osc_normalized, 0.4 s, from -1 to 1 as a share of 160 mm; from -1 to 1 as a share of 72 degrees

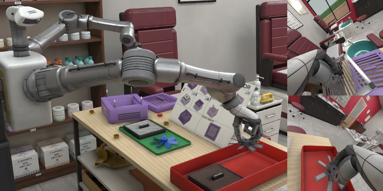R 667 -668 121, -1 1 -100, 71 -71 -1, 23, tips 15 30 134, 26 70 136, 6 69 135, -11 47 60. L 780 217 204, 0 0 -100, -94 -34 0, 7, tips 16 -37 134, 25 -60 135, 8 -59 134, -11 -47 60. Base. Camera -277 -1427 669, 52 80 -31, 84 -55 -1

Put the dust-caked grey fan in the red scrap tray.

[0.014, -0.112, -0.306, 0.000, 0.000, 0.000, 0.84, 0.000, 0.000, 0.000, 0.000, 0.000, 0.000, 0.000, 0.000, 0.000, 0.000, 0.000, 0.000, 0.000, 0.000, 0.000, 0.000, 0.000, 0.000, 1.00, 0.000, 0.000, 0.000, 0.000, 0.000, 0.000, 0.000, 0.000, 0.000, 0.000, 0.000, 0.000, 0.000, 0.000, 0.000]
